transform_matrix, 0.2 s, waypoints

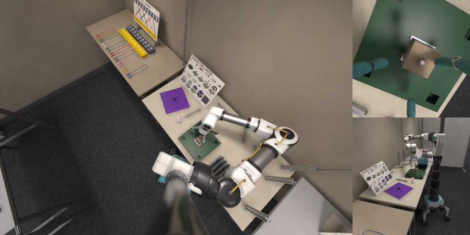R 321 -61 989, -4 1 -100, -85 53 4, 86, tips 0 -50 199, 43 25 199, -43 25 200. Base. Head 24 69. Camera 27 14 1993, 33 15 -93, 40 -91 -1
matrix: -0.528 -0.848 -0.043 0.321 -0.849 0.528 0.008 -0.061 0.016 0.041 -0.999 0.989; gripper: 0.086; thumb: 0.000 -0.050 0.199; index: 0.043 0.025 0.199; middle: -0.043 0.025 0.200
base: 0.000 0.000 0.000
head: 0.416 1.200

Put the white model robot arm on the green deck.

matrix: -0.648 -0.761 -0.031 0.341 -0.762 0.648 0.010 -0.005 0.013 0.030 -0.999 0.988; gripper: 0.087; thumb: 0.000 -0.049 0.199; index: 0.042 0.025 0.200; middle: -0.044 0.025 0.200
